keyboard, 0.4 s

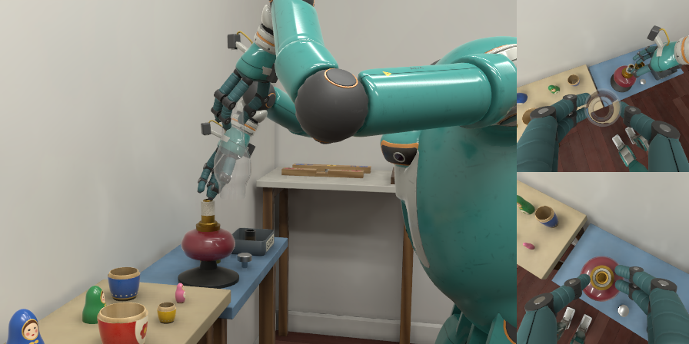R -106 241 1344, -46 88 -12, -32 -4 95, 34, tips 0 -26 145, 12 25 146, -12 25 146. L -44 69 1138, -42 84 34, 63 0 78, 34, tips 0 26 145, 12 -24 146, -12 -26 146. Base. Camera 441, 0 15 99, 100 0 0

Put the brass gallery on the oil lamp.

R> d24 r17 w56 z32 thumb 0 -6 1 index 0 6 1 middle 0 6 1 L> x15
